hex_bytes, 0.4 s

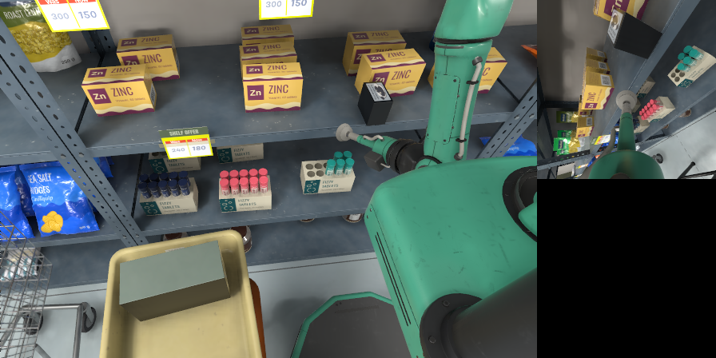R 182 551 571, -43 43 80, 49 85 -19, 40. Camera 1480, 0 79 61, 100 0 0

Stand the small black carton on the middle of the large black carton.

AA48C274C959B128E4000
